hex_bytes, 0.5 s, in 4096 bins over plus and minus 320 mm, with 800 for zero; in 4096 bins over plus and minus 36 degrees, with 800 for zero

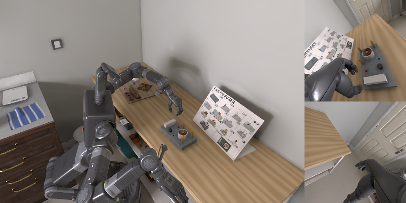R 80 850 479, 0 100 0, 87 0 -49, 96, tips 15 -12 123, 21 106 124, 4 106 125, -13 107 122, -28 104 102. L 146 904 1106, 1 100 0, -81 1 59, 38, tips 15 -20 124, 24 -73 125, 6 -73 125, -10 -40 66, -22 -40 59. Base. Camera 1033, -1 59 81, 100 1 0

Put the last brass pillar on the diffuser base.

7FD80180180080080000080080080080080080080080080080080080080080080072EB1E7F67F680A93F9BE8008008008008008008008008008008008008058077FF800800800
